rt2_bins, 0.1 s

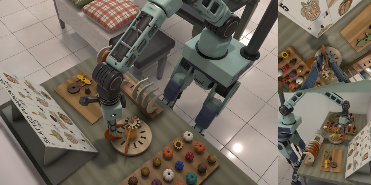R 615 -8 131, 0 1 -100, -42 -91 -1, 16. Base. Camera 888 368 939, -45 -42 -79, -73 68 6

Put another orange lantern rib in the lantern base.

0 127 127 138 128 128 128 225 128 128 128
